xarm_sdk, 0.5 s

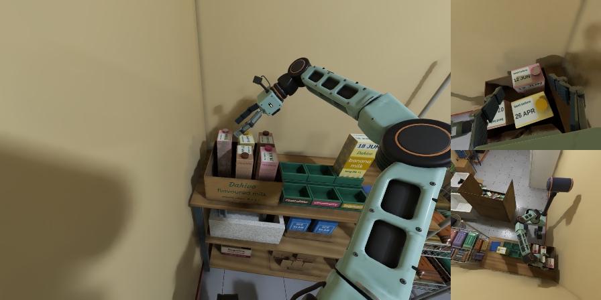R 595 126 252, 2 69 -72, 100 -4 0, 104. Base. Head 4 35. Camera 7 140 552, 81 5 -58, 6 -100 0
arm.set_servo_cartesian([594.7, 125.8, 252.3, -179.7, -44.0, 87.6])
arm.set_gripper_position(638)
base.move(0.0, 0.0, 0.0)
head.move(3.6, 35.5)

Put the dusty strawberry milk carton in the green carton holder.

arm.set_servo_cartesian([597.3, 167.5, 197.3, -179.6, -44.0, 87.5])
